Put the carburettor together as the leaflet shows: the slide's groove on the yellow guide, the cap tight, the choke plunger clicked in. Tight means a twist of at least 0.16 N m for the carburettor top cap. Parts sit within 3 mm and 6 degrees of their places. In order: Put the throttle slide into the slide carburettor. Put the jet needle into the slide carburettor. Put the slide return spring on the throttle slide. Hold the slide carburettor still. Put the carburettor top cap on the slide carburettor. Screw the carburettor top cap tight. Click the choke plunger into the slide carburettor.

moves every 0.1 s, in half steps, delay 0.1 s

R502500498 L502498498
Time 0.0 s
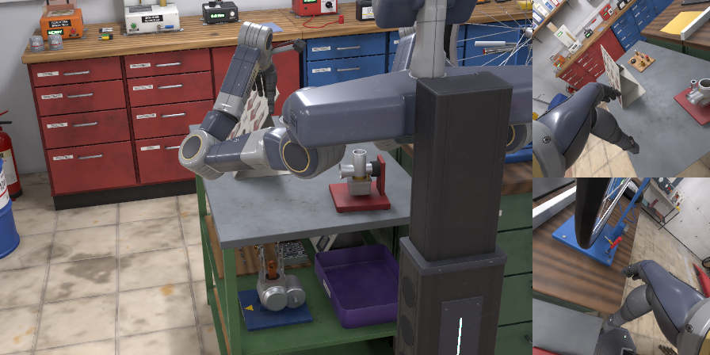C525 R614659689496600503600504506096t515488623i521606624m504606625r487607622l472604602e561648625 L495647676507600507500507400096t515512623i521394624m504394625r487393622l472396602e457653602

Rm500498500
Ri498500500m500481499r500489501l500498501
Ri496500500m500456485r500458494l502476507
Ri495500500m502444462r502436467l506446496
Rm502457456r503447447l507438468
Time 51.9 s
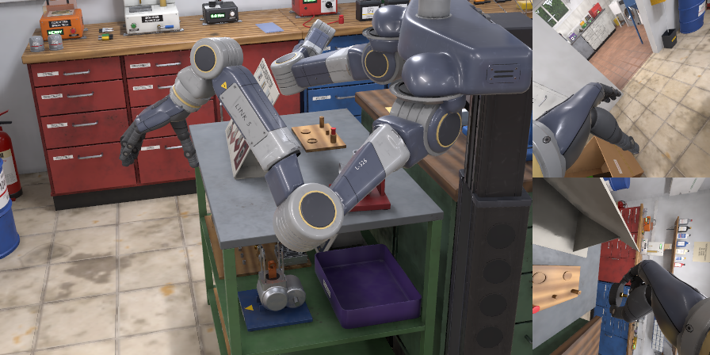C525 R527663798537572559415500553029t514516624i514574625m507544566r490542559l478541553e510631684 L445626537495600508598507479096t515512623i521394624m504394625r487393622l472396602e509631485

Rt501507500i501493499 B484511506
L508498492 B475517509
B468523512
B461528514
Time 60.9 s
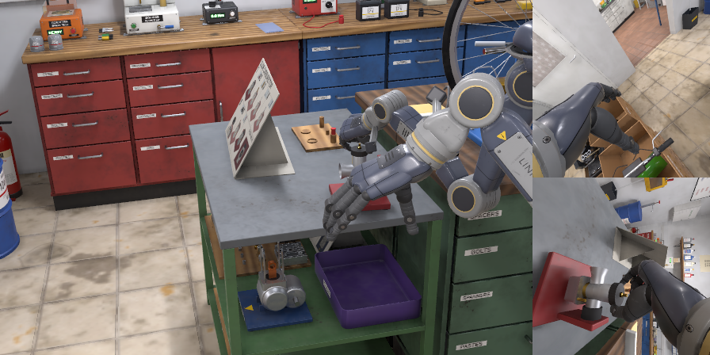C525 R553688688529583547416499553028t513516624i515573625m507545563r490543556l478542551e604680600 L531626467494600507600507497096t515512623i521394624m504394625r487393622l472396602e604631427

R501498506477566522500
R503498507478566524500
R503498507480566526500
R503498505485566530500t505516498e470478514
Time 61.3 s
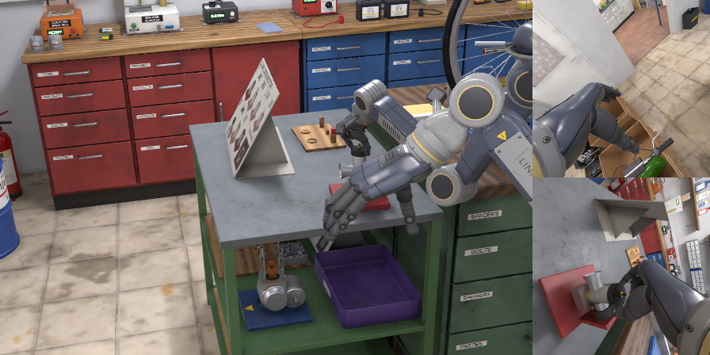C525 R554688688530594517452499587028t513516624i515573625m507545563r490543556l478542551e594674604 L531626467494600507600507497096t515512623i521394624m504394625r487393622l472396602e604631427

R505500503489566530500
R506500501494566529500
R504500501498568526500
R502500500501574523500
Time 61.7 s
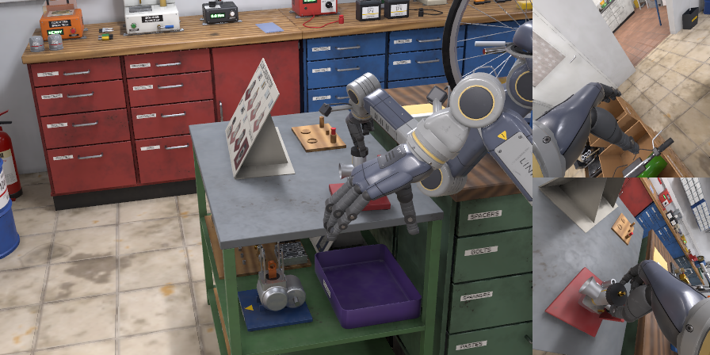C525 R554688689512599501500499600028t514516624i515573625m507545563r490543556l478542551e589671605 L531626467494600507600507497096t515512623i521394624m504394625r487393622l472396602e604631427

R502500498502584519500
R500502498504594511500
R500502500501600504500
R500502500500602502500
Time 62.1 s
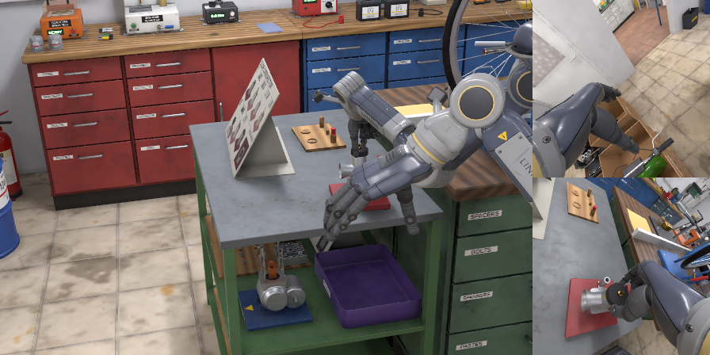C525 R555688688500600500561500579028t514517624i515574625m507545563r490543556l478542551e580662608 L531626466494600507600507497096t515512623i521394624m504394625r487393622l472396602e604631427

R500500502500600500500
R500500502500582500500
R500500502500558500500
R500500502500532500500
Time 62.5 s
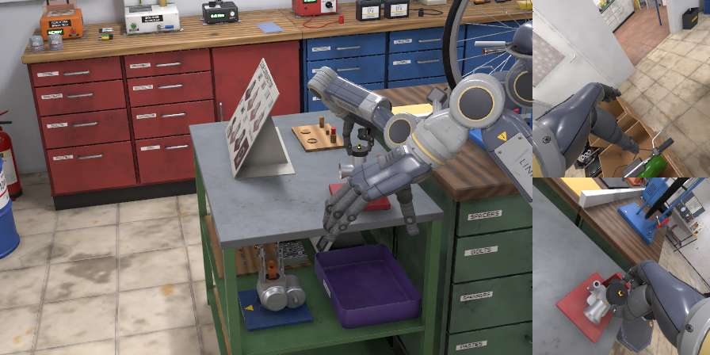C525 R555688688500600500597500525028t514517624i515574626m507545563r490543556l478542551e573646620 L531626466494600507600507497096t515512623i521394624m504394625r487393622l472396602e604631427

hold
hold
hold
Rt503507499i501492498
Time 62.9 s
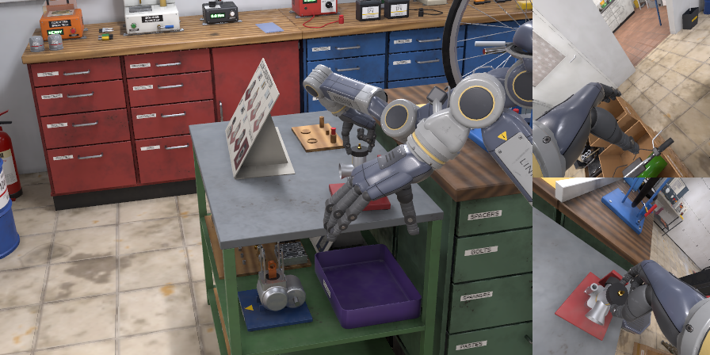C525 R554688688501600500599499516027t514517624i515574626m507545563r490543556l478542551e573645621 L531626466494600507600507497096t515512623i521394624m504394625r487393622l472396602e604631427

R502500502500496502500t499500500i500499500
R502500500500486500500t500498500i500501500
R502500500500474500500t500497500i500502500
R502500500500446502500t500497500i500503500
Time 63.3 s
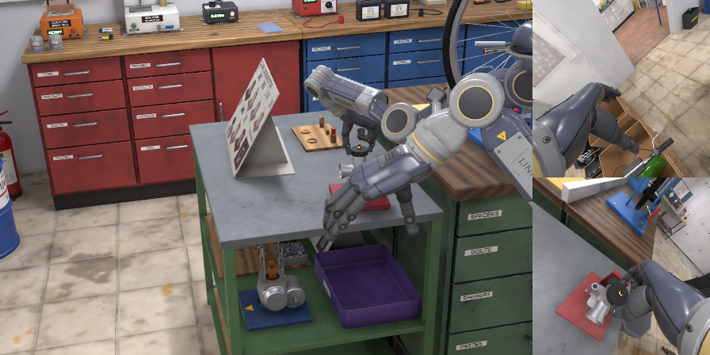C525 R554688688500600500596500526031t514515624i514577626m507545563r490543556l478542551e573648618 L531626467494600507600507497096t515512623i521394624m504394625r487393622l472396602e604631427

R502500498500418502500t500496500i500506500m500499503r500499502l500499501
R502498498502406500500t501498500i501504500m500499506r500500504l500500503
R502496498502404500500r500499505l500499503
R502496498500402500500m500500506r500499503l501498506
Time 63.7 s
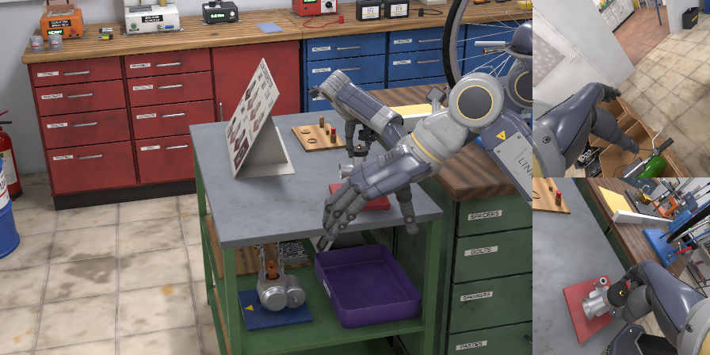C525 R554688688500600500559500581035t514512624i515581625m507544568r490543560l478541553e582665607 L531626467494600507600506497096t515512623i521394624m504394625r487393622l472396602e604631427

R502498500500402500500m499500505r500497504
R502500500500404500500m499500505r500498504l501500503
R502500500500404500500l501500502
R502498498500404500500r500500502
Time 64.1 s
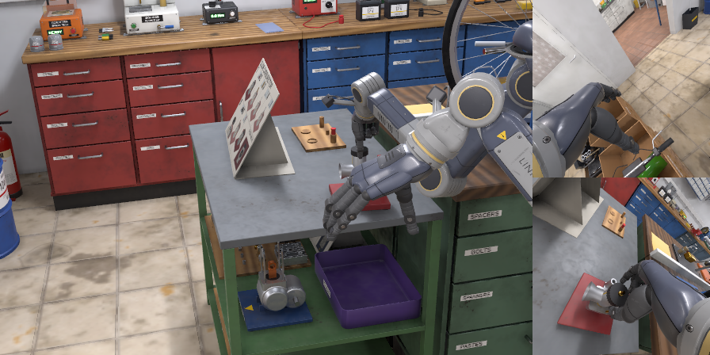C525 R554688688501600500488501599035t514512624i515581625m506544574r490540564l479540558e593674604 L531626467494600507600507497096t515512623i521394624m504394625r487393622l472396602e604631427

R504498499500404502500r500500502
R504500501500402502500l500500501
R502500500500402502500
R500500500500404502500
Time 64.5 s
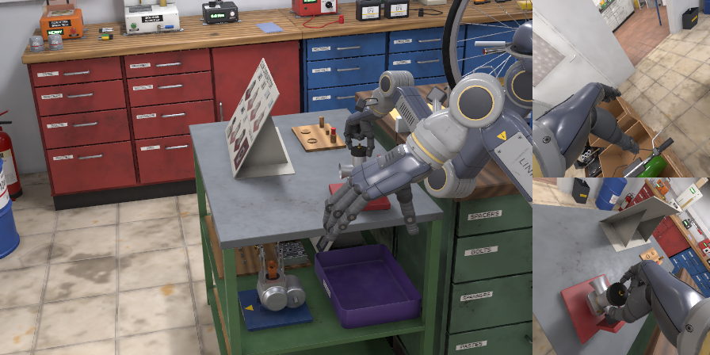C525 R554688688501600501424500565036t514512624i515581625m506544574r490540566l479539559e597674610 L531626467494600507600507497096t515512623i521394624m504394625r487393622l472396602e604631427

R502500500498404500500
R502498498498402500500
R502496498498402502500
R504498499498402502500
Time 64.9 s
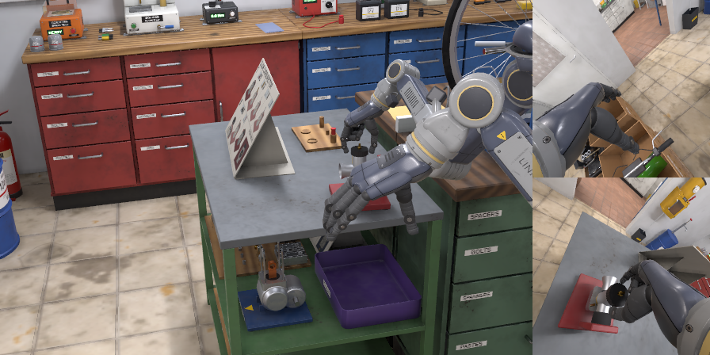C525 R554688688500600501400500497036t514512624i515581625m506544574r490540566l479539560e597667625 L531626467494600507600507497096t515512623i521394624m504394625r487393622l472396602e604631427

R504498499500402500500
R504498499500404500500
R504496499500408500500
R504496499500422502500
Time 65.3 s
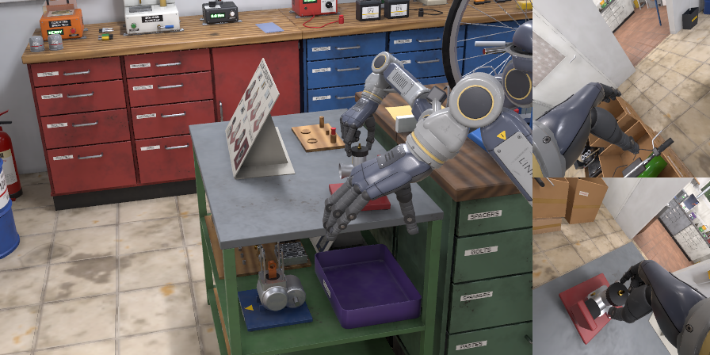C525 R554688688500600501428501431036t514512624i515581625m506544574r490540566l479539560e598652641 L531626467494600507600507497096t515512623i521394624m504394625r487393622l472396602e604631427

R504496499500442502500
R503498497500470500500
R503498497
hold
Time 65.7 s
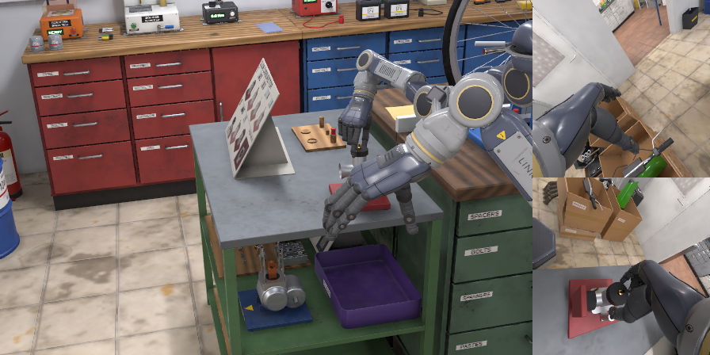C525 R554688688500600500449500414036t514512624i515581625m506544574r490540566l479539560e597643646 L531626467494600507600507497096t515512623i521394624m504394625r487393622l472396602e604631427

R502498498500500500500
hold
hold
R502498498500504500500t501504500i500496500
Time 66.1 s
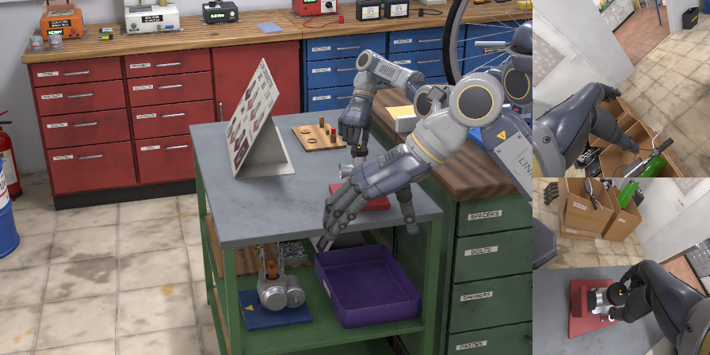C525 R554688688500600500449500414036t514512624i515581625m506544574r490540566l479539560e597643646 L531626467494600507600507497096t515512623i521394624m504394625r487393622l472396602e604631427

R502498498500510500500t501512500i500488500
R501498496500520500500t501501500i500498500
R501498496500532500500t500504499i500496499m500500499r500500499l500500499
R500498498500560500500t501509498i501491498m501500497r500500497l500500497
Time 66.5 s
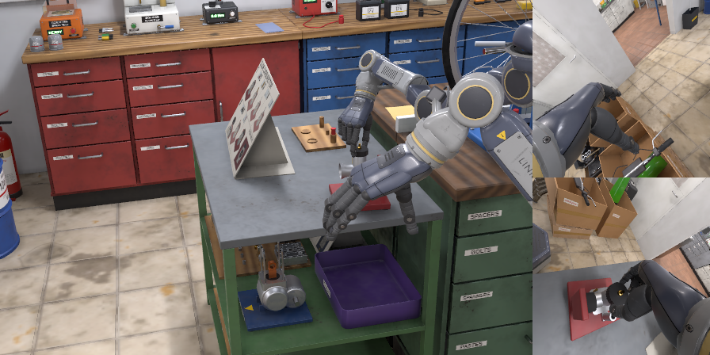C525 R554688688500600500437500422030t515515624i515577625m506544574r490540566l478539559e597648643 L531626467494600507600507497096t515512623i521394624m504394625r487393622l472396602e604631427

R502498498500588500500t501515498i501487498l501500497
R502498498500602500500m500500497r500500497e496578423
R502498498500604500500t502515498i501487498m500500497r500500497l501501498
R502498498500606500500i501487498m500500497l501501498
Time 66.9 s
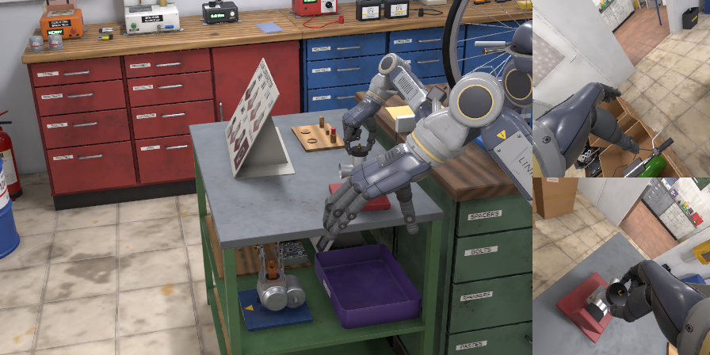C525 R554688688500600500401500484027t514517624i515575625m506544570r490540562l479540556e597664628 L531626467494600507600507497096t515512623i521394624m504394625r487393622l472396602e604631427

R500500498500606500500t503515498m500500497r500500497l500500498
R500500498500606500500m500500497r500500497l500500498
R500500498500606498500
R500500498500606498500m500500497r500501497l500501498
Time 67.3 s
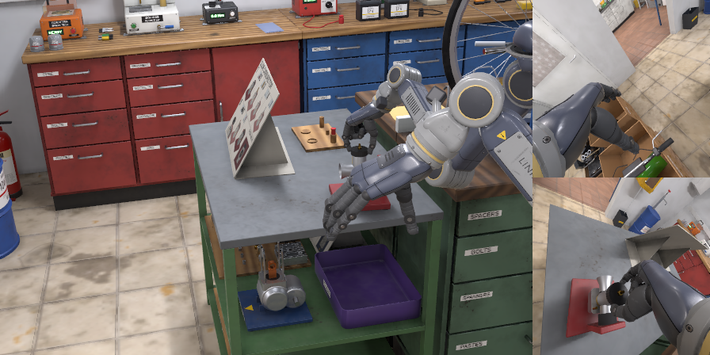C525 R554688688500600499421501561027t514518624i515575625m506544567r490540559l479540554e598674612 L531626467494600507600507497096t515512623i521394624m504394625r487393622l472396602e604631427

R500500498502606498500
R500500500502606498500m500500497l500501498
R500500500500606498500
R500500500500606498500i501486497m500501498r500501499l500501499
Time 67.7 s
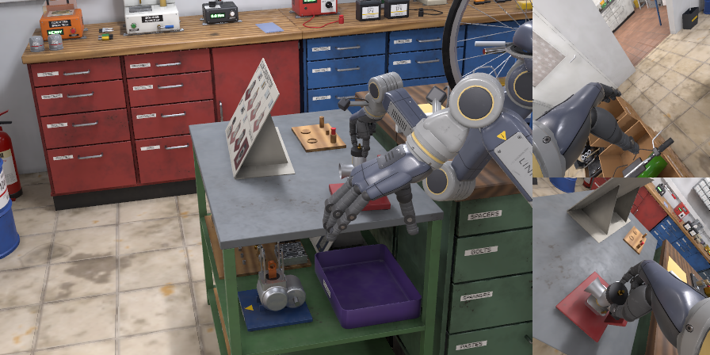C525 R555688688500600500490500599027t514518624i515575625m506544564r490541557l478541552e593674604 L531626466494600507600507497096t515512623i521394624m504394625r487393622l472396602e604631427

R500500500500606498500
R500500500500606498500
R500500500498608498500r499502499
R500500500498608498500
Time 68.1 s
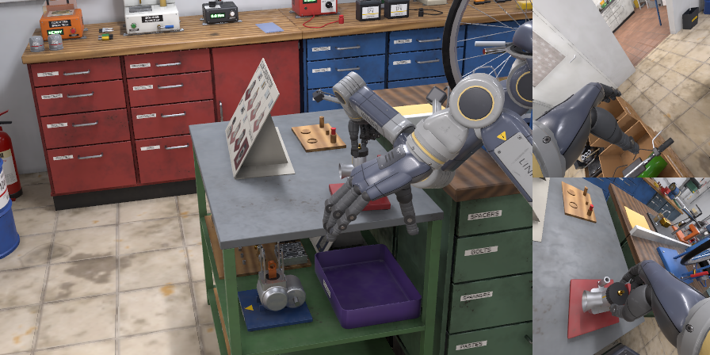C525 R555688688499600500566501575027t514518624i515575625m506545562r490542556l478542551e581663607 L531626466494600507600507497096t515512623i521394624m504394625r487393622l472396602e604631427

R500498500498604498500
R500498500500584498500
R502498500500562498500
R502496500498534500500
